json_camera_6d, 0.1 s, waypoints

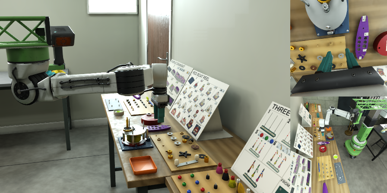R 66 103 1312, 0 96 27, -29 -26 92, 43. Base. Camera 564, -1 -96 -27
{"arm": {"position": [0.066, 0.103, 1.312], "rotation": [-0.956, 0.079, -0.284, -0.295, -0.261, 0.919], "gripper": 0.043}, "base": [0.000, 0.000, 0.000]}

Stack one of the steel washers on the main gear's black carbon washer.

{"arm": {"position": [0.115, 0.136, 1.339], "rotation": [-0.943, 0.094, -0.321, -0.334, -0.256, 0.907], "gripper": 0.043}, "base": [0.000, 0.000, 0.000]}
